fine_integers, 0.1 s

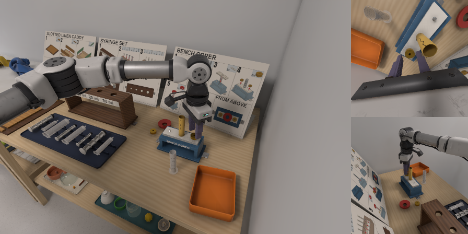R 748 -386 102, 1 -1 -100, 72 69 0, 36. Base. Camera 272 -501 529, 74 29 -60, 36 -93 -1
74821,-38626,10160,12311,28801,-63,3590,0,0,0

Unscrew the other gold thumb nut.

74821,-38626,9760,12303,28807,-62,3590,2,0,0
